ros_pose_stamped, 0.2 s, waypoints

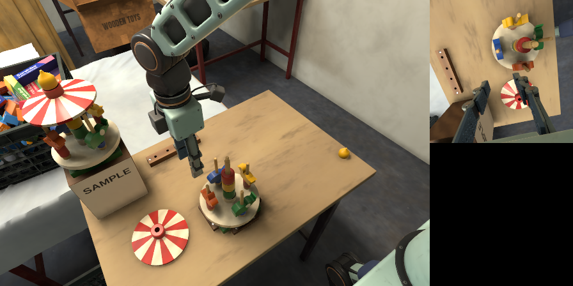R 472 211 179, 0 -1 -100, -100 -3 0, 54. Base. Camera 105 330 656, 59 -31 -75, -53 -85 -7
pose: {position: {x: 0.4722, y: 0.2105, z: 0.1794}, orientation: {x: 0.718, y: -0.696, z: 0.001, w: 0.003}}
gripper: {position: 0.0536}
base: {forward: 0.0000, left: 0.0000, turn_left: 0.000}

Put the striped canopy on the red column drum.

pose: {position: {x: 0.4609, y: 0.2535, z: 0.1544}, orientation: {x: 0.736, y: -0.677, z: -0.003, w: 0.001}}
